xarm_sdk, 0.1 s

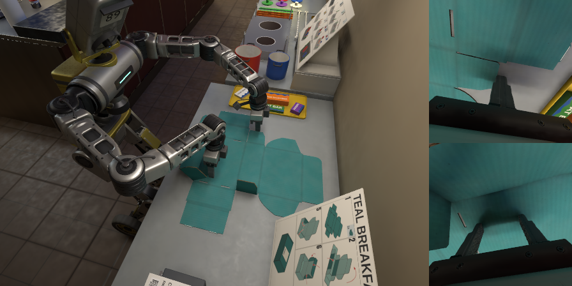R 468 -111 15, 1 0 -100, -1 100 0, 70. L 594 136 13, 13 1 -99, -3 100 1, 0. Base. Camera 616 -637 753, -18 64 -74, 96 27 0
right.set_servo_cartesian([467.9, -111.0, 14.8, -180.0, 0.4, -179.5])
right.set_gripper_position(541)
left.set_servo_cartesian([594.0, 135.5, 13.2, 179.4, 7.3, -178.5])
left.set_gripper_position(0)
base.move(0.0, 0.0, 0.0)

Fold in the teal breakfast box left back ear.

right.set_servo_cartesian([468.1, -110.6, -4.2, -180.1, 0.0, -179.4])
left.set_servo_cartesian([595.2, 128.1, 19.2, 182.9, 6.8, -178.6])
left.set_gripper_position(3)
base.move(0.0, -0.1, 0.0)
